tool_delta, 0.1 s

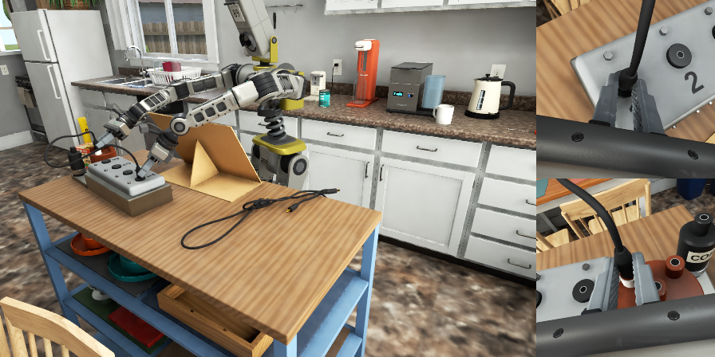R -675 418 1290, -61 44 -66, -74 0 68, 17. L -431 443 1065, -68 72 -10, -15 0 99, 16. Base. Camera 1471, -1 41 91, 100 3 0

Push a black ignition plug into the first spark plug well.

R494501504500498500483 L495501504500497500484 B500500500
